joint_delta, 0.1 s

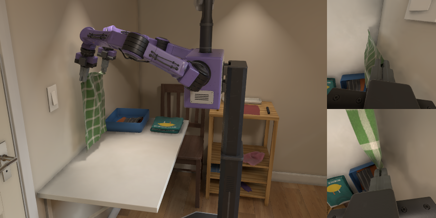R joints 105 17 94 66 -54 -115 -3, 629 -71 1216, 26 -1 -96, 96 0 26, 2. L joints 125 30 62 75 84 93 -79, 628 183 1217, 26 -1 -97, 97 0 26, 5. Torso joints 845. Base. Camera -71 1509 1526, 21 -93 -31, -98 -22 0

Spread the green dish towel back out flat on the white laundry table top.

R500500500501500500500498 L500500500500500500500495 B500500500
